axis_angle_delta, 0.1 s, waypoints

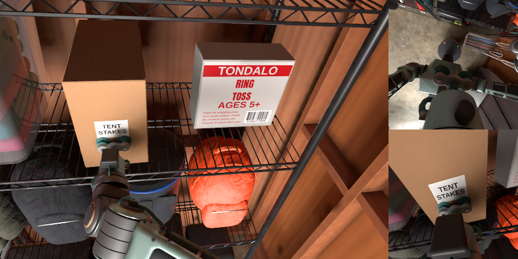R 608 -266 87, 100 0 4, 0 -100 -1, 0. L 317 -4 236, 0 0 -100, 0 -100 0, 40. Camera 154 -336 544, 71 -18 -68, -16 -98 10

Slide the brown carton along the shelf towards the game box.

right position: 1.1 -2.7 0.0; rotation: -0.15 0.93 0.34 0.5
left position: 0.1 -0.1 0.0; rotation: 0.45 0.84 0.30 0.1
